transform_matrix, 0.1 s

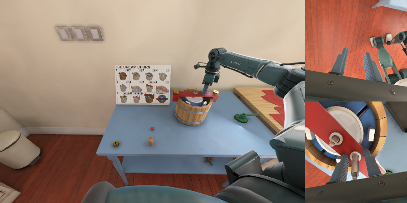R 485 -530 200, -1 0 -100, 59 -81 0, 34. L 387 331 331, 0 0 -100, -44 -90 0, 34. Base. Head -23 39. Camera 108 -33 561, 72 -30 -63, -39 -92 0
right matrix: 0.809 0.588 -0.007 0.485 0.588 -0.809 -0.005 -0.530 -0.008 0.000 -1.000 0.200; gripper: 0.034
left matrix: 0.899 -0.438 -0.001 0.387 -0.438 -0.899 0.001 0.331 -0.002 -0.001 -1.000 0.331; gripper: 0.034
base: 0.000 0.000 0.000
head: -0.401 0.680

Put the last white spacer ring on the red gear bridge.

right matrix: 0.809 0.588 -0.005 0.485 0.588 -0.809 -0.006 -0.531 -0.008 0.002 -1.000 0.217
head: -0.400 0.680
